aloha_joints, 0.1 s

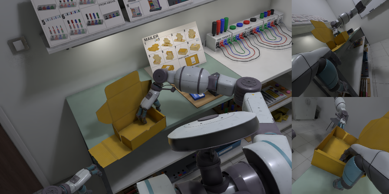R joints 120 27 -86 79 117 -71 -61, 785 28 823, -1 0 -100, -29 96 0, 72, tips 21 12 153, 30 104 155, 6 104 154. L joints 131 104 -120 120 147 -27 -82, 531 419 745, 28 -33 -90, -61 66 -43, 72, tips 22 -11 154, 30 -104 154, 6 -105 154. Torso joints 280. Base. Camera -269 260 1879, 75 -16 -64, -29 -95 -11
[2.281, 1.808, -2.091, 2.089, 2.564, -0.475, -1.434, 0.61, 0.022, -0.011, 0.154, 0.030, -0.104, 0.154, 0.006, -0.105, 0.154, 2.101, 0.475, -1.504, 1.374, 2.038, -1.233, -1.066, 0.60, 0.021, 0.012, 0.153, 0.030, 0.104, 0.155, 0.006, 0.104, 0.154, 0.280, 0.000, 0.000, 0.000]

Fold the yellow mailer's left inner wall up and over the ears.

[2.320, 1.794, -2.130, 2.110, 2.622, -0.435, -1.488, 0.61, 0.022, -0.011, 0.154, 0.030, -0.104, 0.154, 0.006, -0.105, 0.154, 2.102, 0.463, -1.528, 1.369, 2.013, -1.237, -1.058, 0.62, 0.021, 0.012, 0.153, 0.030, 0.106, 0.155, 0.007, 0.106, 0.156, 0.280, 0.000, 0.000, 0.000]
